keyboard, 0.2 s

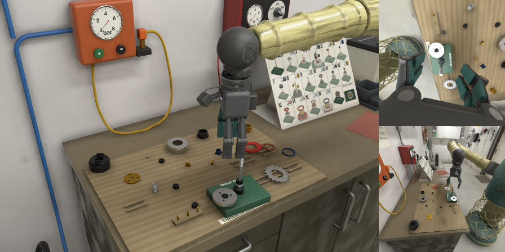R 101 461 708, 0 100 -1, -6 1 100, 81. Camera 654, 0 51 86, 100 -1 0

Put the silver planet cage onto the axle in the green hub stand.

> a1 s3 e7 x6
